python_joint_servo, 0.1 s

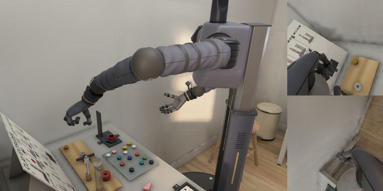R joints -60 19 -12 128 -69 -15 -125, 272 -201 95, 94 32 11, 20 -25 -95, 96, tips 15 -12 123, 21 106 124, 4 106 125, -13 107 122, -28 104 102. L joints 93 42 -118 91 52 -48 78, 635 244 159, -1 0 -100, -99 -14 1, 21, tips 16 -22 106, 17 -72 107, 6 -44 74, -10 -40 66, -21 -39 59. Torso joints 726. Base. Camera 279 1027 638, 9 -92 -38, -100 -10 0
right.servo_j([-1.040, 0.339, -0.206, 2.229, -1.198, -0.265, -2.176])
right.gripper.move(0.096)
right.move_thumb(0.015, -0.012, 0.123)
right.move_index(0.021, 0.106, 0.124)
right.move_middle(0.004, 0.106, 0.125)
right.move_ring(-0.013, 0.107, 0.122)
right.move_little(-0.028, 0.104, 0.102)
left.servo_j([1.625, 0.742, -2.064, 1.580, 0.902, -0.846, 1.367])
left.gripper.move(0.021)
left.move_thumb(0.016, -0.022, 0.106)
left.move_index(0.017, -0.072, 0.107)
left.move_middle(0.006, -0.044, 0.074)
left.move_ring(-0.010, -0.040, 0.066)
left.move_little(-0.021, -0.039, 0.059)
torso.move(0.726)
base.move(0.000, 0.000, 0.000)

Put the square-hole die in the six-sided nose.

right.servo_j([-1.038, 0.330, -0.203, 2.221, -1.208, -0.256, -2.169])
left.servo_j([1.500, 0.702, -2.063, 1.499, 0.780, -0.773, 1.432])
left.move_index(0.016, -0.072, 0.107)
left.move_middle(0.005, -0.044, 0.074)
torso.move(0.729)
